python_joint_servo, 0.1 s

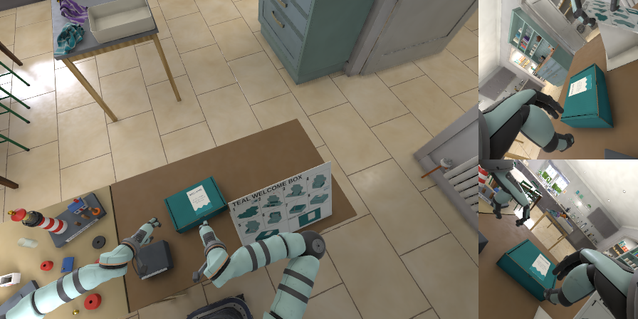R joints 73 68 -37 143 95 -120 118, 451 -162 1012, 21 2 -98, 97 8 21, 26, tips 13 20 105, 18 59 105, 4 59 105. L joints 99 58 -78 116 70 -59 71, 538 27 962, 20 -9 -98, -74 64 -21, 37, tips 11 -14 103, 19 -63 106, 4 -63 105. Torso joints 180. Base. Camera 263 -248 1878, 44 -11 -89, -32 -95 -4
right.servo_j([1.272, 1.190, -0.642, 2.504, 1.656, -2.096, 2.052])
right.gripper.move(0.026)
right.move_thumb(0.013, 0.020, 0.105)
right.move_index(0.018, 0.059, 0.105)
right.move_middle(0.004, 0.059, 0.105)
left.servo_j([1.721, 1.013, -1.366, 2.026, 1.227, -1.028, 1.231])
left.gripper.move(0.037)
left.move_thumb(0.011, -0.014, 0.103)
left.move_index(0.019, -0.063, 0.106)
left.move_middle(0.004, -0.063, 0.105)
torso.move(0.180)
base.move(0.000, 0.000, 0.000)

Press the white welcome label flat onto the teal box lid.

right.servo_j([1.272, 1.189, -0.645, 2.503, 1.655, -2.098, 2.053])
right.move_thumb(0.013, 0.019, 0.104)
left.servo_j([1.729, 1.206, -1.359, 2.172, 1.298, -1.083, 1.323])
left.gripper.move(0.036)
